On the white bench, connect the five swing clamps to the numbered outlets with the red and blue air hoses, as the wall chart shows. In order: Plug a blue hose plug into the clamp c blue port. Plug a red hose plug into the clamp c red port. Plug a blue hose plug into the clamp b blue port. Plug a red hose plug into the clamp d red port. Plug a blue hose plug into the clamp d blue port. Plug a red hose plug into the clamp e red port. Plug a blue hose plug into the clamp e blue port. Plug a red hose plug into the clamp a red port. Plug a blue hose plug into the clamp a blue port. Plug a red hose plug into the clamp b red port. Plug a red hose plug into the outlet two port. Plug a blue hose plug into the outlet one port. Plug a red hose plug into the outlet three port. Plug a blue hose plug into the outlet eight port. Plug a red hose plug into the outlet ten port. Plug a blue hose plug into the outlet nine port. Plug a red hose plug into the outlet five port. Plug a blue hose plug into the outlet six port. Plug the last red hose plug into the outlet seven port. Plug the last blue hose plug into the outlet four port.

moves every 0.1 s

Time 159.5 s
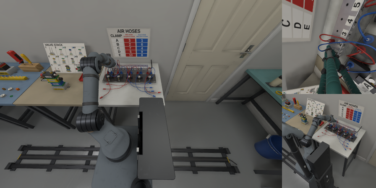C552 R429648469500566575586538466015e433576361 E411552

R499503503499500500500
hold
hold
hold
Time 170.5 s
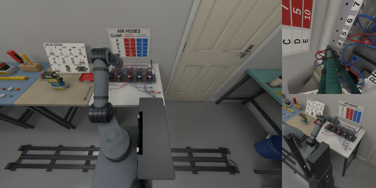C552 R448648469499566575585540466015e449567366 E411552

R500525498
R499503503499500500500
hold
hold
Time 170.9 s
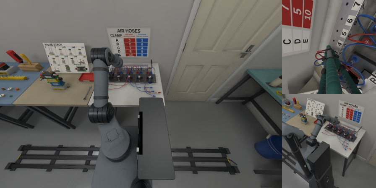C552 R448648468499566575585540466015e449566364 E411552

hold
hold
hold
R500502502
R500500502
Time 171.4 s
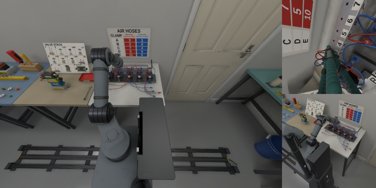C552 R448648468499566575585540466015e449566364 E411552

hold
hold
R500500502501500500510
R500500501501500500506
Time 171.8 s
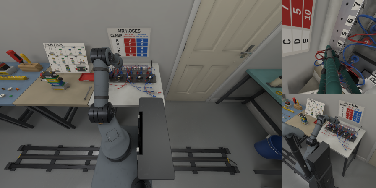C552 R448648468499566575585540466017e449566364 E411552

hold
hold
hold
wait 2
R500498498
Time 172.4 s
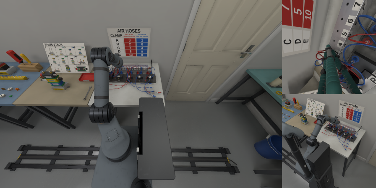C552 R448648468499566575585540466021e449566364 E411552

R500495494
R500491490
R500488487
R503483481499499499500
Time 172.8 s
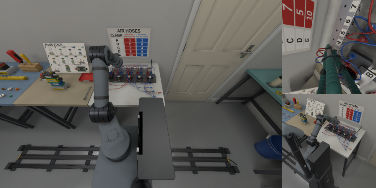C552 R448645464499566575585540466022e449562360 E411552

R508479474496498498500
R520479467489493493500
R530481461481488487500
R537485459477486485500
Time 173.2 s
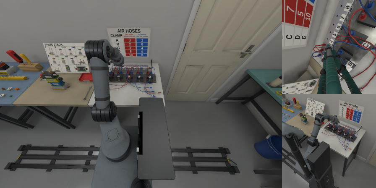C552 R456636450500576565592526470022e454552351 E411552

R539489460476485484500
R539494461475485484500
R539498461475485484500
R538502461476485483500
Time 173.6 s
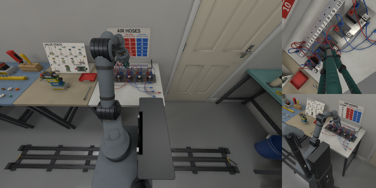C552 R472632433508593536599495489022e461549350 E411552

R537506461476485483500
R536508461475485483500
R536510462475485483500
R535513463475485483500
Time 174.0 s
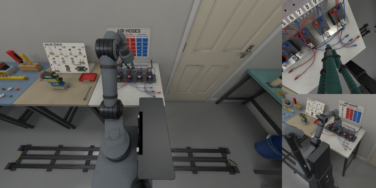C552 R487636416527596506594472517022e464552354 E411552

R534516463475485483500
R532519463476485483500
R531522464476485483500
R530525464476486484500
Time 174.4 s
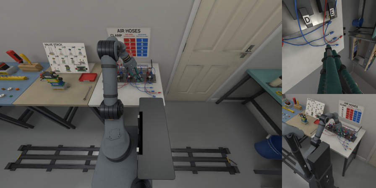C552 R502643400551584483579463549022e462556360 E411552

R529529465478487485500
R526529469486491490500
R522526473
R516520479499499499500
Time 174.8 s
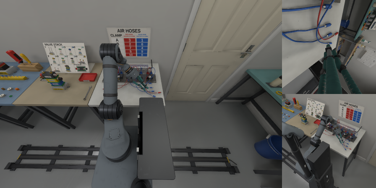C552 R513656387565571474566464567022e463561364 E411552

R510514486
R504508494
hold
R500500499
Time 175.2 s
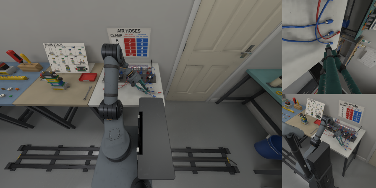C552 R516660383566571474565464567022e464562365 E411552

hold
R503501499500501500500
R520506497499505500500
R536512494499509500500
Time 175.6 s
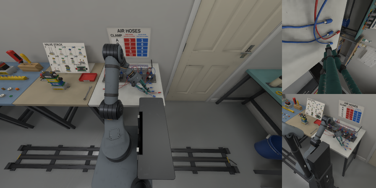C552 R519660383565571472567464565022e467563366 E411552

R535515492500507501500
R522515493
R509512495
R502509498
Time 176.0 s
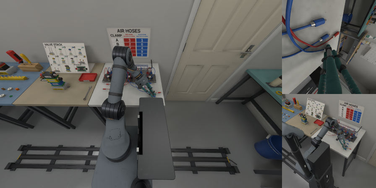C552 R530667380562571468571465561022e476567369 E411552

R500506500
hold
hold
R500502500500500500490
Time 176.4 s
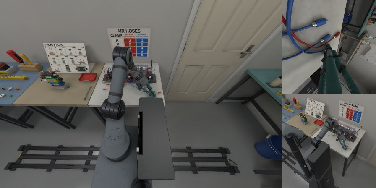C552 R530668380563571468571465561022e476567370 E411552

R500502500500500500490
R500502500500500500490
R501501500500500500484
hold
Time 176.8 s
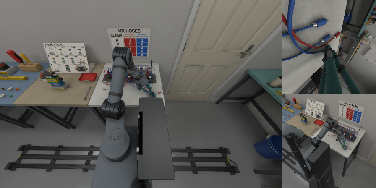C552 R530668379563571468571465561015e476568370 E411552

hold
hold
hold
R501491500
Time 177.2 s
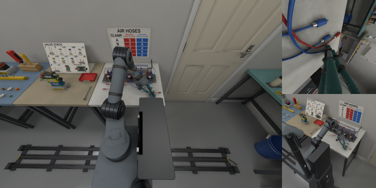C552 R530668379563571468571465561015e476568370 E411552

R500479502501500501500
R497469507505503503500
R494464514510507506500
R491465525516510510500
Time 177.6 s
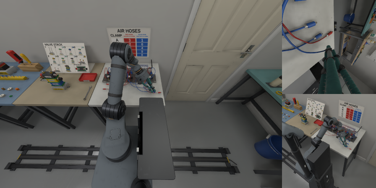C552 R528654384556578472577463552015e476559362 E411552

R489468533520513513500
R487470538522514514500
R485472540523514514500
R485475541523514514500
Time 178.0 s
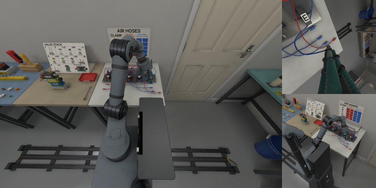C552 R522641400534593492592468523015e479552354 E411552

R484477542523514514500
R484480543523514514500
R483483544524514514500
R483486546524514514500
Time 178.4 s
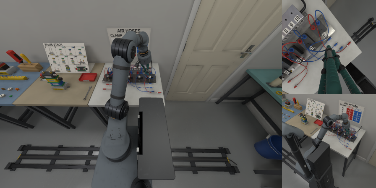C552 R515633419516597519599485494015e482551351 E411552

R482488547524513514500
R481492548524513514500
R480495549524514514500
R479498549524514514500e499500501
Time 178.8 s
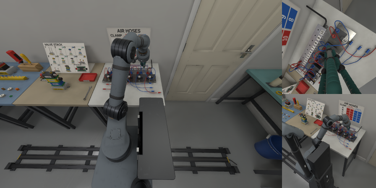C552 R507630440504587549596511473015e482551351 E411552

R479501549524514514500
R481505549522512513500
R482510547518510510500
R485516540511507506500
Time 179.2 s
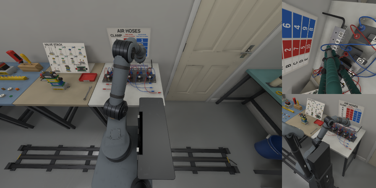C552 R499633460500571570587535464015e481554356 E411552

R488522531e493523524
R492522520
R496519510
R499511504
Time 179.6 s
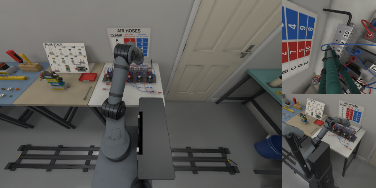C552 R496641467501570572586537464015e480562364 E411552

R499504501
R499501500
hold
hold
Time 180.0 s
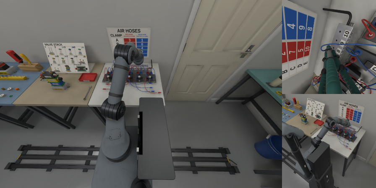C552 R496642467501569572586537464015e480562364 E411552

R500502500
R500504500
R500505500
R500505500
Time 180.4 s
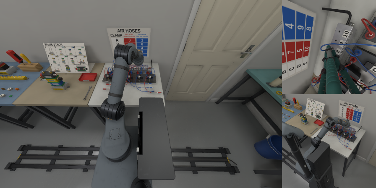C552 R496644467501569572586537464015e480563365 E411552

R500506500
R499506501
R499506501
R500505500
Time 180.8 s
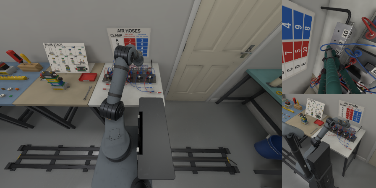C552 R496646467501569572586537464015e479565366 E411552

R500506499
R500508499
R500509499
R500511499
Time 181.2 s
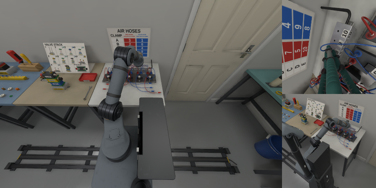C552 R496647468501568573586537465015e479566366 E411552

R500513499
R500514498
R500516498
R500518498
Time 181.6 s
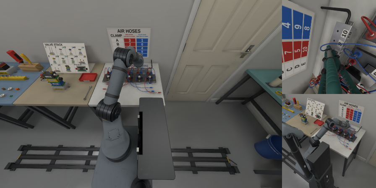C552 R496647468501567574586538465015e478567366 E411552

R500520498497500501500
R500520499
R500521499
R500523499
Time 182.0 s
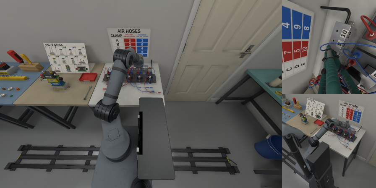C552 R496648468500566575586539466015e477569367 E411552

R500503503499500500500
hold
hold
hold
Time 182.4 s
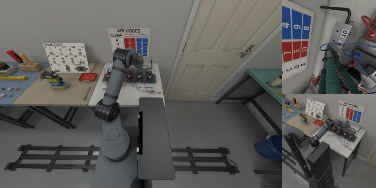C552 R496648468500567575586538466015e477568366 E411552

hold
hold
R500501501
R500500501
hold
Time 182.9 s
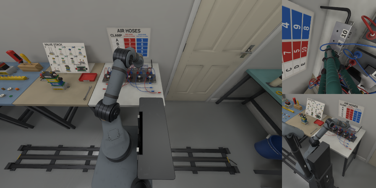C552 R496648467500567574586538465015e477568365 E411552

R501499501
hold
hold
R500500501501500500510
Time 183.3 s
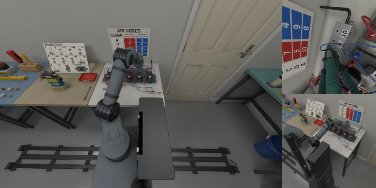C552 R496648467500567574586538465015e478568365 E411552

R500501501501500500506
hold
R500502500
hold
hold
